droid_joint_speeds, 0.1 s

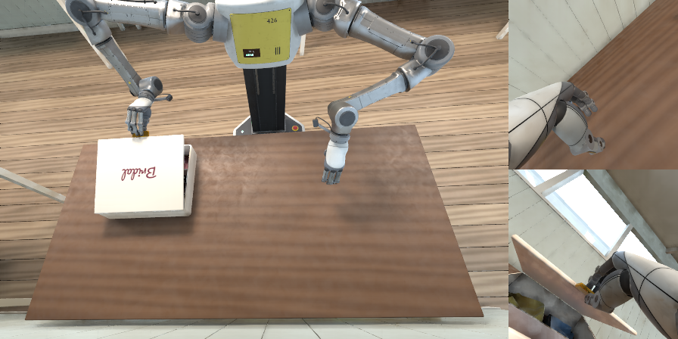R joints 66 110 -141 122 -78 -83 159, 405 -512 192, 84 -15 -52, 53 0 85, 4, tips 17 39 134, 25 59 135, 7 59 135, -11 64 130. L joints 58 70 -79 129 33 -62 79, 582 220 108, 0 0 -100, -98 18 0, 52, tips 13 -16 134, 25 -85 135, 7 -85 136, -12 -86 131. Torso joints 715. Base. Camera 997 13 999, -44 -7 -89, 1 100 -9

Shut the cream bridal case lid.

[-0.59, -0.32, 0.34, -0.16, 0.05, -0.48, 0.04, 1.00, 0.000, 0.000, 0.000, 0.000, 0.000, 0.000, 0.000, 0.000, 0.000, 0.000, 0.000, 0.000, 0.00, -0.01, 0.00, 0.00, 0.00, -0.01, 0.00, 0.49, 0.000, 0.000, 0.000, 0.000, 0.000, 0.000, 0.000, 0.000, 0.000, 0.000, 0.000, 0.000, 0.000, 0.000, 0.000, 0.00]
